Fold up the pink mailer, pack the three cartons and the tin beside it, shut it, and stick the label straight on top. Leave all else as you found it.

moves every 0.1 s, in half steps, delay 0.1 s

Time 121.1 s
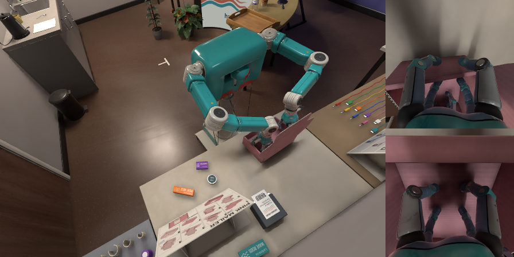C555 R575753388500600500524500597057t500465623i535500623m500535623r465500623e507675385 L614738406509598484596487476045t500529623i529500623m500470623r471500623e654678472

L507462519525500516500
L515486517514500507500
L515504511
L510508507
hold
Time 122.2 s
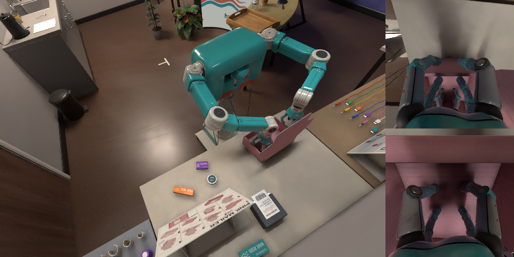C555 R575753388500600500524500597057t500465623i535500623m500535623r465500623e507675385 L616733411500600500597500475045t500529623i529500623m500470623r471500623e655675472

hold
Rm500504501
hold
L502502498
L504510496
L504518498
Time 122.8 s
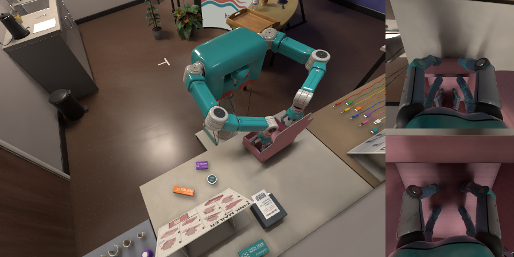C555 R575753388500600500524500597057t500465623i535500623m500535623r465500623e507675385 L616733411500600500597500475045t500529623i529500623m500470623r471500623e655675472

L502518498
R498522502 L504522498r499500501
R500500502 L504528498
R504472502 L504530500m500499502
R502430502i498500500m500501500r499500500
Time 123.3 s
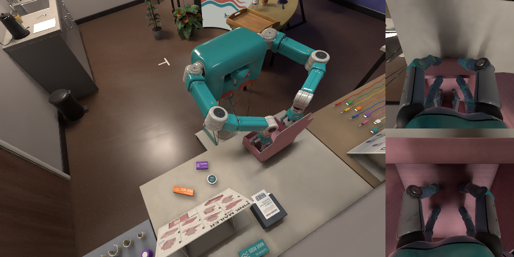C555 R574752389499600500524500597059t500465623i532500624m500537624r463500624e507675385 L616735411499600499597501475045t500529623i529500623m500471621r472500622e655676473

R492396503i502500499m500498499r502500499 Lm500499503
R482384503i504500499m500497499e469426492 Lm500498504r497500503
R466390502 Lr496500503
R428418497r501500500
R388454496 Lm500497504r495500503
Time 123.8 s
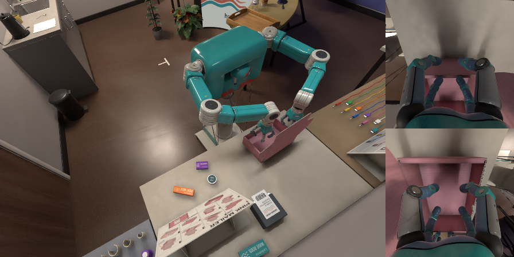C555 R568725389501600499524500597057t500465623i534500623m500536623r464500623e500659383 L616735411498600498597501475045t500529623i529500623m500471622r472500622e655675473

R372476495 L504530502
R370490501 Lr494500503
R369500511e370482519 Lm500496504
R376504517 Lr493500503
R425502513
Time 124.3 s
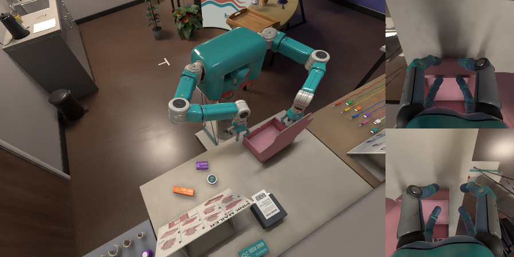C555 R533721391501600499524501597057t500465623i535500623m500535623r465500623e466652382 L616734411498600498597502475044t500529623i529500623m500472622r472500623e655676473

Lm500495504r492500503
R502500498
Lr491500503
L504528502t500504500i504500500m500490504r487500502
L504510504502494496500t500513500i513500500m500479503r476500501
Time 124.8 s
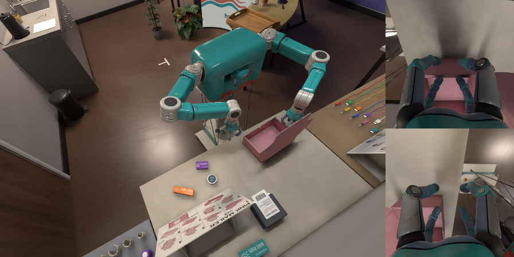C555 R526721392500600500524500597057t500465623i535500623m500535623r465500623e456651385 L616734411498600499597502475044t500530623i529500623m500472623r472500623e655676473

L503488508502490496500t500520500i520500500m500467501r464500499
L503458520502490496500t500525500i526500500m500454496r456500494e510470507
L502430534500490496500m500466494r479500497
L512424559500490498500m500492497r498500499
L520434580500490500500m500507501r509500502
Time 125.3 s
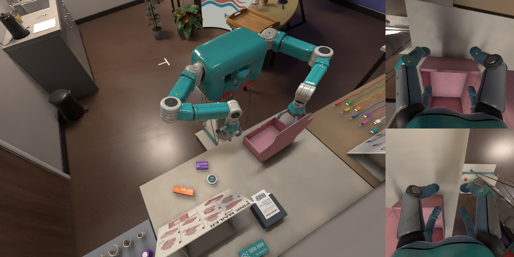C555 R527721391500600500524500597057t500465623i535500623m500535623r465500623e457651385 L618724416500600500599500483113t500557623i556500624m500430622r432500621e658671475

L526438590500490500500m500511502
L525440594502490500500
L523440594502490500500
L525442594502490500500
L525442594502492502500m500501500r501500500
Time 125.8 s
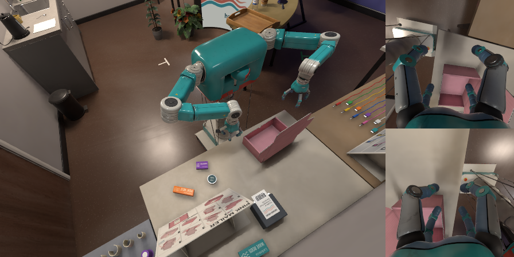C555 R527721391500600500524500597057t500465623i535500623m500535623r465500623e457651385 L625708440500600499600500493105t500559623i559500623m500440623r440500623e670662493

L523444592500492502500e522458588
L521450578500490500500
L516462559502490500500
L508478533
hold
